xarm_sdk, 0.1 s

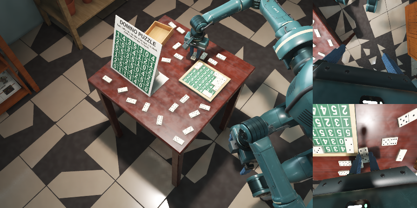R 372 -482 773, 0 0 -100, 77 -64 0, 23. L 395 131 960, 0 0 -100, 0 100 0, 110. Base. Camera 690 407 1879, -6 -50 -86, -98 18 -4
right.set_servo_cartesian([371.8, -482.3, 773.1, 179.9, 0.2, 50.4])
right.set_gripper_position(176)
left.set_servo_cartesian([395.5, 131.2, 959.9, 180.0, 0.0, -180.0])
left.set_gripper_position(850)
base.move(0.0, 0.0, 0.0)

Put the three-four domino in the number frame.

right.set_servo_cartesian([360.2, -461.8, 773.1, 180.3, -0.1, 20.9])
right.set_gripper_position(100)
left.set_servo_cartesian([395.3, 131.2, 959.9, 180.0, 0.0, -180.0])
